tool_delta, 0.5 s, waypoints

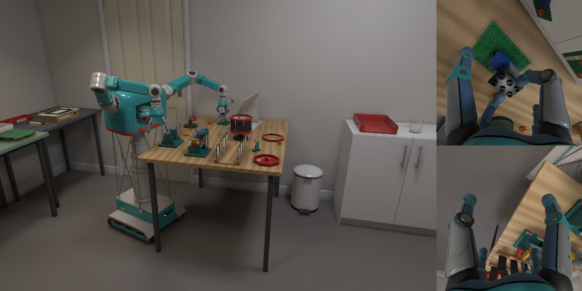R -351 490 1642, -1 100 0, 53 0 85, 126, tips 0 -73 123, 72 0 123, 0 72 123, -72 0 123. L 37 625 2500, 0 100 1, 92 0 -40, 27, tips 0 21 111, 75 0 122, 0 -19 110, -78 0 121. Base. Camera 714, 0 34 94, 100 0 0

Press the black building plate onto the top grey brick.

R500500500t500500500i500500500m500500500r500500500 L500500501500500500515t500507500i509500495m500492500r492500495 B500500500
